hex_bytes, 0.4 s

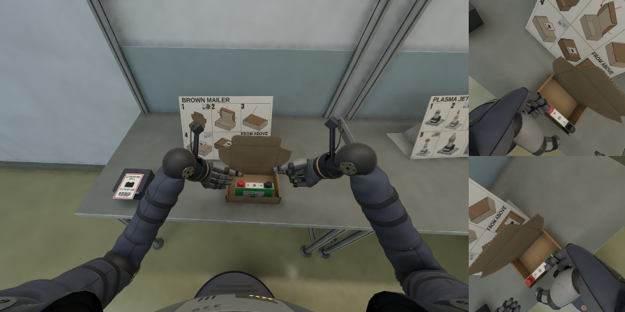R 143 454 318, -85 48 19, 52 77 36, 22, tips 16 21 124, 15 72 125, 6 44 74, -10 40 66, -22 39 60. L -2 477 318, 87 49 10, 48 -75 -45, 48, tips 15 -15 125, 21 -78 125, 4 -78 125, -13 -78 122, -27 -81 109. Base. Head 0 50. Camera 1502, 0 77 64, 100 0 0

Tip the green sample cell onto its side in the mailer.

73E8B17A57F785691BC688008008008008008008008008008008008008008008007F282A7CA8108666767EF800800800800800800800800800800800800800800800800800800800800
